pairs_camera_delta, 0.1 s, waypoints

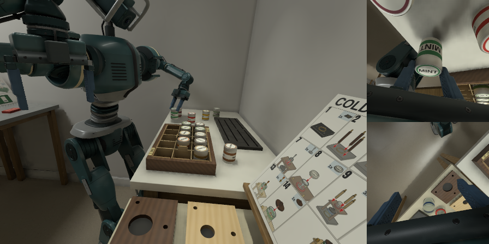R -264 -48 366, -6 95 32, 65 -21 73, 110. L -55 -84 1060, -40 91 -9, 72 25 -64, 48. Base. Camera 347, 5 -95 -32

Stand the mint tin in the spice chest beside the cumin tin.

R: position x=+0 y=+0 z=+0 | L: position x=+6 y=-39 z=-22 rotation rx=-0.4 ry=-0.6 rz=+0.2 grip=-8 | base forward=+0 left=+0 turn_left=+0.0
